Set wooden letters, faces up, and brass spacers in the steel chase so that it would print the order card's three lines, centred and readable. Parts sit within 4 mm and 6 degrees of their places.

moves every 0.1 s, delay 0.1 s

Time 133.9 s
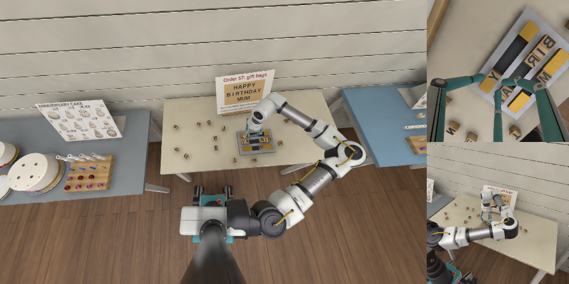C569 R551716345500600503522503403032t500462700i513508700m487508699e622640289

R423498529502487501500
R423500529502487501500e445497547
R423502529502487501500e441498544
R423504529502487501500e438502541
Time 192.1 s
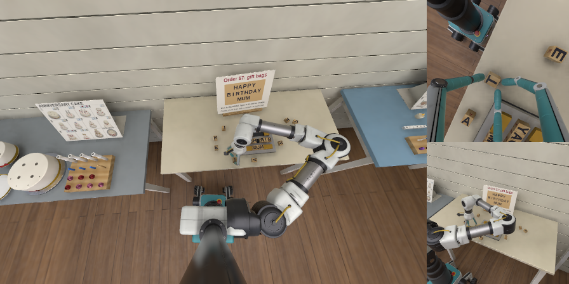C569 R534724309500600493501507600032t500462700i513508700m487507700e620646294

R499504499
hold
hold
R499499499
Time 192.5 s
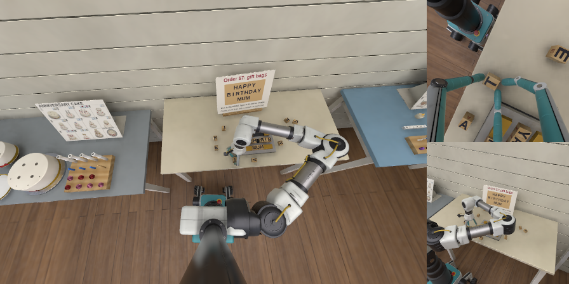C569 R534727309500600493501507600032t500462700i513508700m487507700e620647294

hold
Rt500504500i498498501m502499501
hold
Rt500504500i498498500m503499500
Rt500505500i496498499m504498499
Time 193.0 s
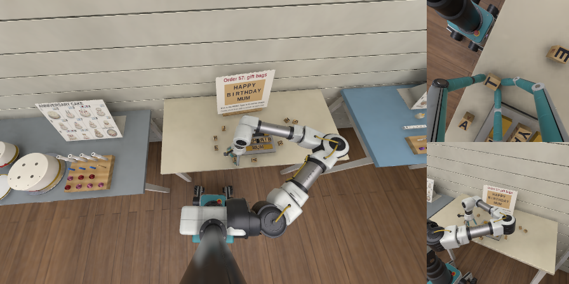C569 R534727309500600493501507600028t500465700i512507701m488507701e620647294

Ri496497499m504497499
Rt500506499i496497499
Rt500506499i496496499m503495499
Ri496495499m503494499
Rt500506499i497494498m503494498
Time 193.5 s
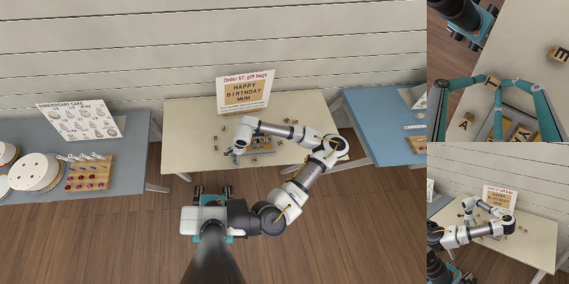C569 R534727309500600493501507600024t500467700i509506700m491507700e620647294

Ri497494498
Ri497494498m504494498
hold
hold
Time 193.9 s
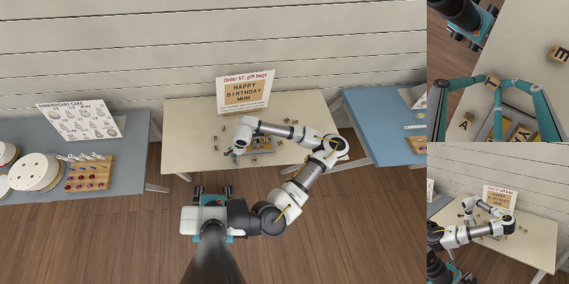C569 R534727309500600493501507600022t500466700i508505700m492505700e620647294

R499484499
R499471499500502500500
R502466502500509500500
R507473504500518499500
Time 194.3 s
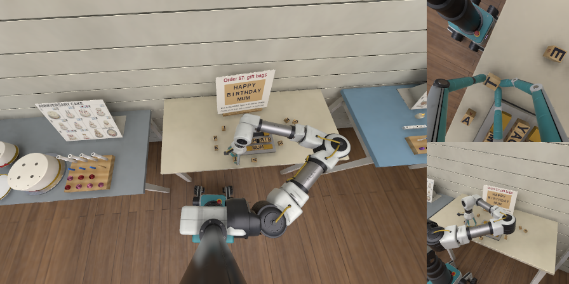C569 R534720309500600493503507600022t500466700i508505700m492505700e620644293

R514482508500532499500e515494482
R519489511500543499500e519496477
R523492513500551498500e520497475
R524494514499554498500e518499476
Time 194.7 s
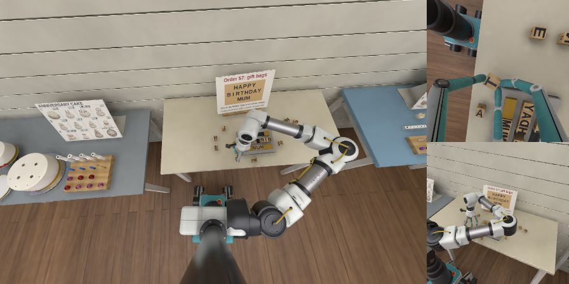C569 R539716311498600493535507593022t500466700i508505700m492505700e623642289

R524495514499555498500e518502476
R524496515499556498500e518503476
R524496515499556499500e516502476
R525497515498556499500
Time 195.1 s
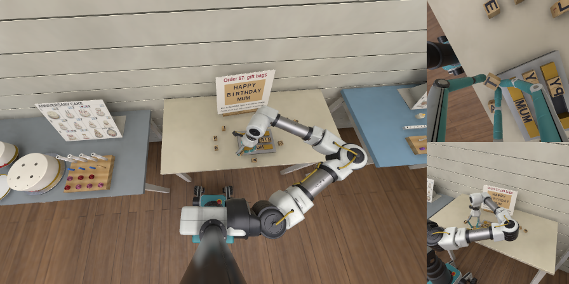C569 R547714316496600494586507550022t500466700i508505700m492505700e629642280

R524498514498555499500
R525499514497555498500
R524499514497555498500
R524499514497556498500e511502481
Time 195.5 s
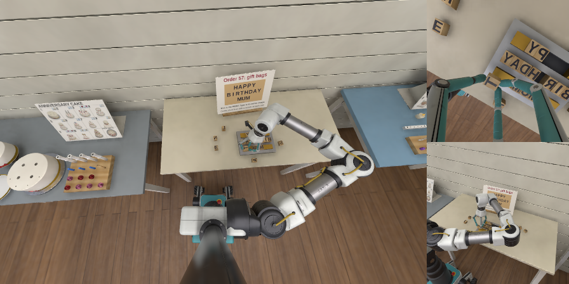C569 R555714321493600494599506492022t500466700i508505700m492505700e632643274

R524500514497556499500e510502481
R525501515497556499500e509501482
R525502515496555499500
R525502515495555499500
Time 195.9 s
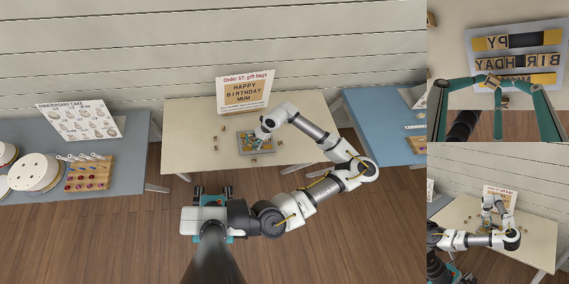C569 R563715326491599495576504436022t500466700i508505700m492505700e635644269

R524503514495555499500
R524503513495554499500
R520503512496547499500
R516502509496537499500
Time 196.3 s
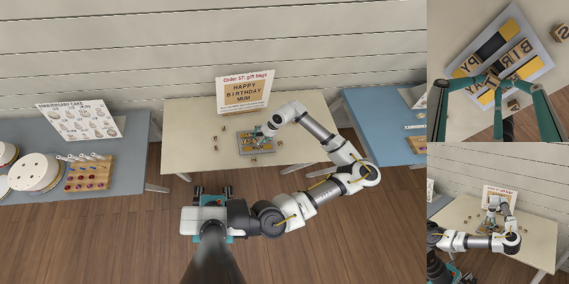C569 R571716330488599495528499404022t500466700i508505700m492505700e636646266

R509501506498524499500
hold
R501499500
R500499499500501500500
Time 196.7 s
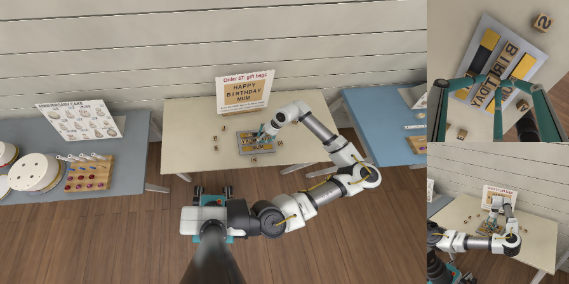C569 R574717332488599496507497400022t500466700i508505700m492505700e637646265

hold
hold
R499501498498500500500
R499503498497501500500
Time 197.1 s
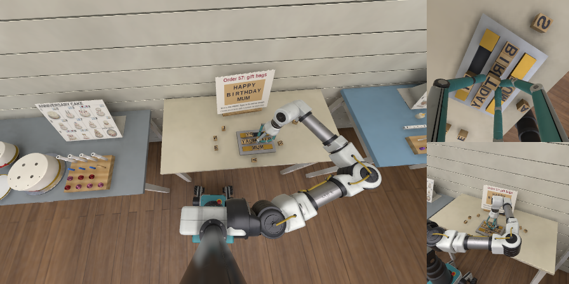C569 R574717332488599495507496400022t500466700i508505700m492505700e637646265

hold
R500502499498500500500
R501500499499500499500
R501500499500500498500
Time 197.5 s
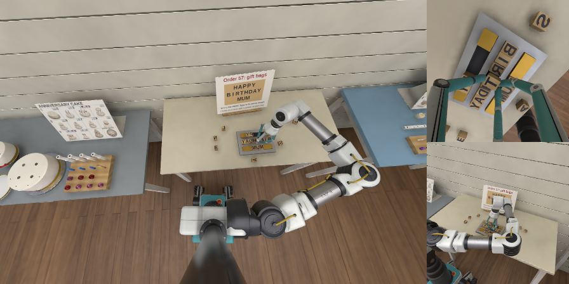C569 R574718332488599493507493400022t500466700i508505700m492505700e636646266

R499501499500500495500
R496502499501500493500e496494508
R495504499501500491500
R495506499501500491500
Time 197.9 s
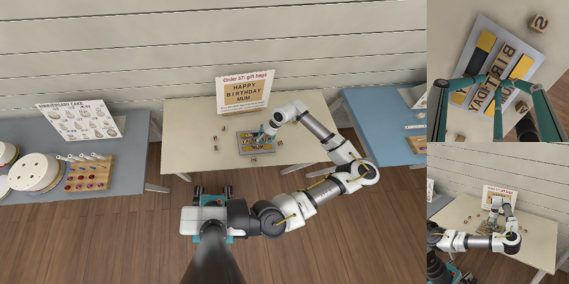C569 R574719332494600493506493400022t500466700i508505700m492505700e635645268

R496507498501500493500
R497507499
R498505500
hold
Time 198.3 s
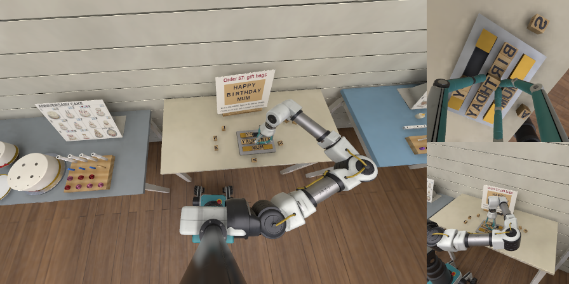C569 R574721332500600493506494400022t500466700i508505700m492505700e634644271

R499501501
R499501501
R499502500503500500500
R499504498505500501500
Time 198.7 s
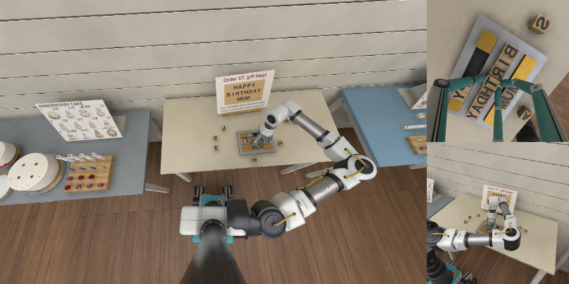C569 R574722332500600494506494400022t500466700i508505700m492505700e634644271

R499504495507500501500
R499504495508500501500
R498502496
hold
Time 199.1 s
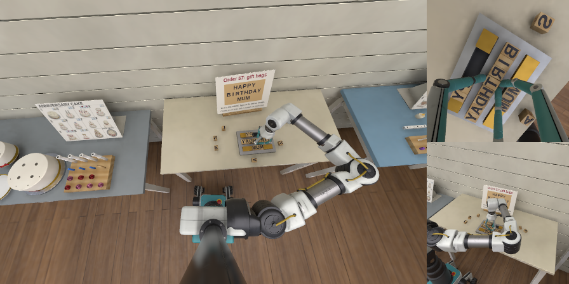C569 R574724332499600502506502400022t500466700i508505700m493505700e636646267

hold
hold
R499499499
Rt500497500i502501500m498501500
Rt500496500
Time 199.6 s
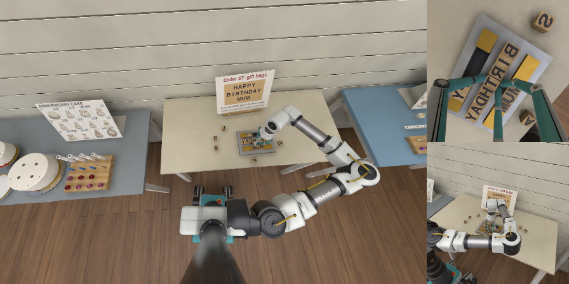C569 R574724332499600502506503400022t500465700i508505700m493505700e636646266

Rt500496500
Ri502501500m497501500
Rt500500499i503501500m497501500
Rt500501500
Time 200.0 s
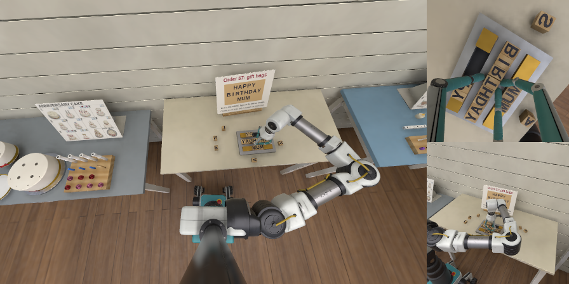C569 R574724332499600502506502400028t500462700i510506700m490506700e636646266

Ri502501500m498501500
hold
Ri501501500
Rt500499500
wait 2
R499488499
R500479500500501500500
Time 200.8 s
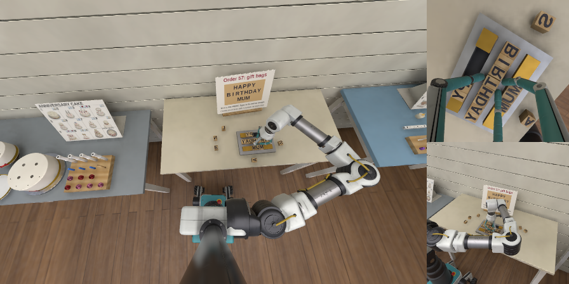C569 R574724332499600502506502400032t500462700i513508700m487508700e636646266

R505478504500508500500
R511484509499518500500
R520490518499531500500
R528493525498542500500e499497502
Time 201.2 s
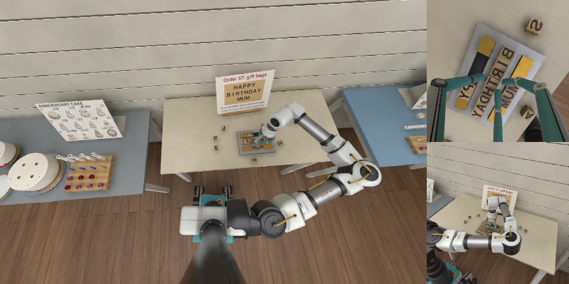C569 R577718334499600502491502400032t500462700i513508700m487508700e636645266

R533494529498549499500e498496504
R535494531498553499500e497494506
R536495532499554499500
R536495532499554498500
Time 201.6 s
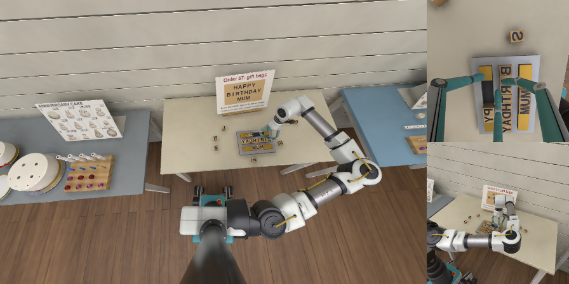C569 R586717342500600500446500416032t500462700i513508700m487508700e635643267

R536496532499554498500
R535497531499554498500
R535498532500554498500
R535500532500554497500
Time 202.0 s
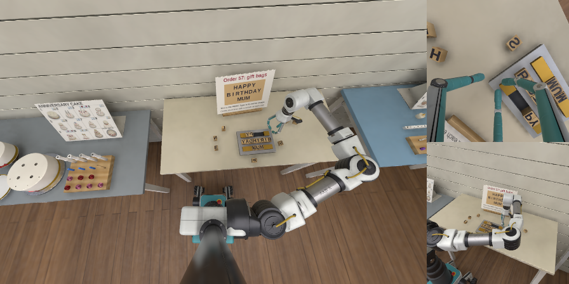C569 R600716353500600498405500468032t500462700i513508700m487508700e633642272

R536501532500554497500
R536502532500553497500e487496522
R536503531500553497500e486498523
R535503531500553496500e483498526
